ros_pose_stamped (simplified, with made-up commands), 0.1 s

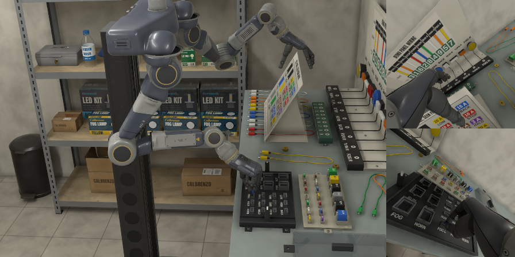R 353 -181 47, 8 0 -100, 99 -10 8, 0, tips 15 40 124, 17 54 125, 6 45 63, -10 43 56, -22 42 51. L 510 302 323, 0 0 -100, -100 0 0, 96, tips 15 12 123, 21 -106 124, 4 -106 125, -13 -107 122, -28 -104 102. Base. Camera 406 -1758 1035, -14 89 -43, 99 13 -5
right_pose: {position: {x: 0.3527, y: -0.1808, z: 0.0467}, orientation: {x: 0.741, y: 0.670, z: 0.027, w: 0.027}}
right_gripper: {position: 0.0000}
right_thumb: {thumb_x: 0.0148, thumb_y: 0.0397, thumb_z: 0.1236}
right_index: {index_x: 0.0170, index_y: 0.0536, index_z: 0.1248}
right_middle: {middle_x: 0.0064, middle_y: 0.0449, middle_z: 0.0625}
right_ring: {ring_x: -0.0100, ring_y: 0.0431, ring_z: 0.0557}
right_little: {little_x: -0.0217, little_y: 0.0417, little_z: 0.0505}
left_pose: {position: {x: 0.5097, y: 0.3019, z: 0.3226}, orientation: {x: 0.707, y: -0.707, z: 0.000, w: 0.001}}
left_gripper: {position: 0.0960}
left_thumb: {thumb_x: 0.0151, thumb_y: 0.0120, thumb_z: 0.1231}
left_index: {index_x: 0.0211, index_y: -0.1057, index_z: 0.1242}
left_middle: {middle_x: 0.0040, middle_y: -0.1062, middle_z: 0.1253}
left_ring: {ring_x: -0.0125, ring_y: -0.1069, ring_z: 0.1215}
left_little: {little_x: -0.0281, little_y: -0.1044, little_z: 0.1022}
base: {forward: 0.0000, left: 0.0000, turn_left: 0.000}

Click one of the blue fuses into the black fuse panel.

right_pose: {position: {x: 0.3527, y: -0.1802, z: 0.0443}, orientation: {x: 0.741, y: 0.671, z: 0.026, w: 0.026}}
right_thumb: {thumb_x: 0.0203, thumb_y: 0.0600, thumb_z: 0.1154}
right_index: {index_x: 0.0202, index_y: 0.0336, index_z: 0.1154}
right_middle: {middle_x: 0.0063, middle_y: 0.0449, middle_z: 0.0624}
right_ring: {ring_x: -0.0101, ring_y: 0.0434, ring_z: 0.0555}
right_little: {little_x: -0.0213, little_y: 0.0417, little_z: 0.0505}
left_pose: {position: {x: 0.5100, y: 0.3019, z: 0.3224}, orientation: {x: 0.707, y: -0.707, z: 0.000, w: 0.001}}
base: {forward: 0.0001, left: 0.0000, turn_left: 0.000}
